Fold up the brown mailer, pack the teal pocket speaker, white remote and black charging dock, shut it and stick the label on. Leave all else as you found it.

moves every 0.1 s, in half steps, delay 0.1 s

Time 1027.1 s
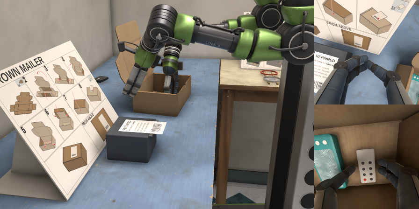C521 R512610563500600500528500596054t500464646i512535646m488535646e602539580 L479582492458591499498500600000t500503644i512495646m488495646e588542469

Rt500497500i500504501m500504501
R504504502500500500500t500507499i500496500m500496500
Rt500517498i500489499m500489499
Rt500525494i500482497m500482497
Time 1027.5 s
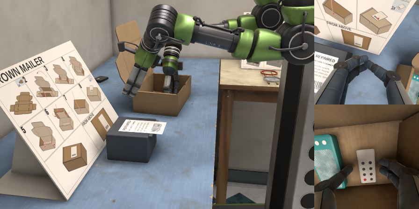C521 R512610563500600500528500596055t500464645i512535646m488536646e602539580 L479582492458591499498500600000t500503644i512495646m488495646e588542469

Rm500483497
Rt500489502i500507501m500507501
Rt500485504i500510502m500509502
Rt500484503i500511502m500511502
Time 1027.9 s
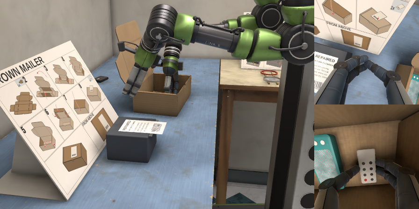C521 R512610563500600500528500596039t500472644i512528645m488528645e602539580 L479582492458591499498500600000t500503644i512495646m488495646e588542469

Ri500510502m500509502
R504498502i500507501m500507501
R504482502
R504460502t500502500
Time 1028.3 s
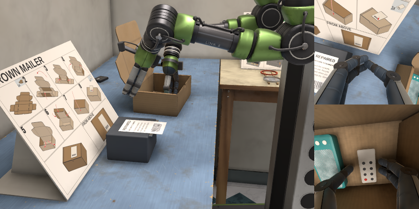C521 R512609563500600500528500596060t500460646i512537647m488536647e602539580 L479582492458591499498500600000t500503644i512495646m488495646e588542469

R502430501t500504500i500499500m500499500
R503410499i500496499m500496499
R503398499t500503499
R499392506500502500500t500492499i500506499m500507499
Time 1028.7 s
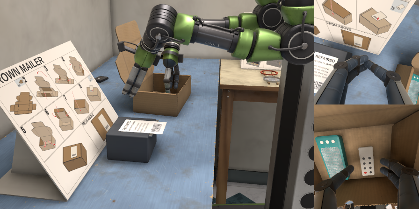C521 R512599563499600500528500596057t500463646i512537647m488537647e603538580 L479582492458591499498500600000t500503644i512495646m488495646e588542469

R490386524500506500500m500508500
R481382544498512499500t500493500i500507500
R473382563494520499500
R469384574489528499500
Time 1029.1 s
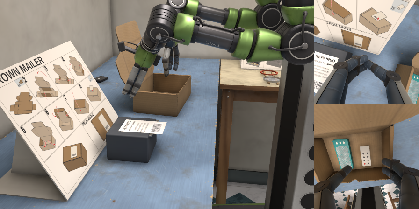C521 R509578569499600498533502594071t500455645i512543646m488543647e600539577 L479582492458591499498500600000t500503644i512495646m488495646e588542469

R467386582485534499500
R467386584482536500500
R467388584483536498500
R467388584482538500500
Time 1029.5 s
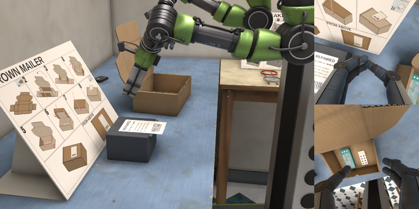C521 R504559582498599489551511585071t500455645i512544647m488544647e587542576 L479582492458591499498500600000t500503644i512495646m488495646e588542469

R466390586486538501500
R460398588486540506500
R448416593488542510500
R435446597490542510500
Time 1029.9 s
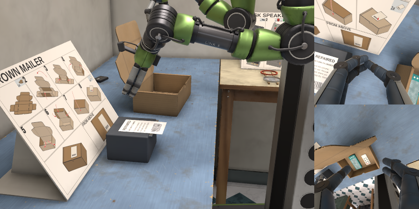C521 R497542596492598481568519570071t500455645i512544647m488544647e572542582 L479582492458591499498500600000t500503644i512495646m488495646e588542469

R420486595491542509500
R409524585495542504500
R408562567500542500500
R411588548507544495500
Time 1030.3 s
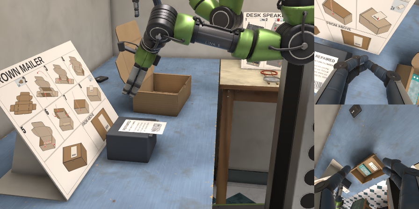C521 R485542609485597479581524554071t500455645i512544647m488544647e563541589 L479582493458591499498500600000t500503644i512495646m488495646e588542469

R415604532513546493500
R419610525514546494500
R421614521514546494500
R421616521513544493500
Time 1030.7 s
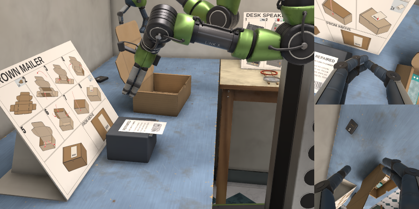C521 R468560616486598489594517530071t500455645i512544647m488544647e562541588 L479582492458591499498500600000t500503644i512495646m488495646e588542469

R418616522512544490500
R415614523511542488500
R414612522509542482500
R405598524508542481500
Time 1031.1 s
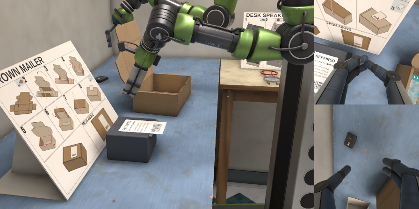C521 R456577620490599495599510510071t500455645i512544647m488544647e555540589 L479582492458591499498500600000t500503644i512495646m488495646e588542469

R394572529507542483500
R393548531506536489500
R415542523506524494500
R448540513
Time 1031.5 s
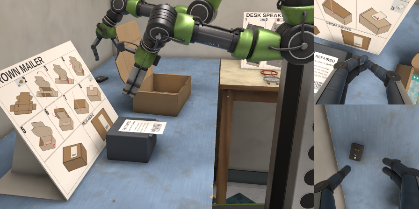C521 R440589626499600499599501487071t500455645i512544647m488544647e537533594 L479582492458591499498500600000t500503644i512495646m488495646e588542469

R478530504
hold
hold
hold
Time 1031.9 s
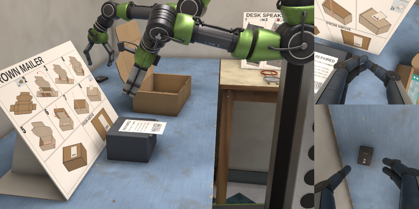C521 R435593627500600500599500484071t500455645i512544647m488544647e534531595 L479582493458591499498500600000t500503644i512495646m488495646e588542469

hold
R499510502
R496520503500498500500
R494538506
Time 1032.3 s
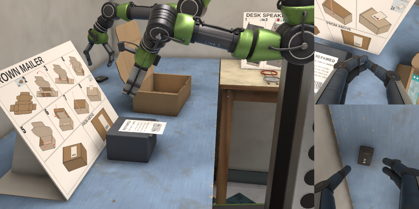C521 R435594627500600500599500484071t500455645i512544647m488544647e533531595 L479582492458591499498500600000t500503644i512495646m488495646e588542469

R494550506500496500500
R497560505
R499562502
R500554500
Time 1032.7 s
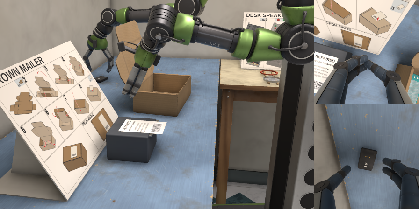C521 R434603628500600500599500486071t500455645i512544647m488544647e530529597 L479582493458591499498500600000t500503644i512495646m488495646e588542469

R503542499
R503528499
R503518499
hold
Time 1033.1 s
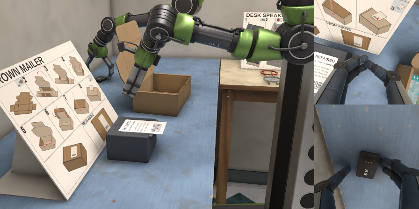C521 R434610628500600500599500486071t500455645i512544647m488544647e529528597 L479582493458591499498500600000t500503644i512495646m488495646e588542469

R501504498
hold
hold
hold
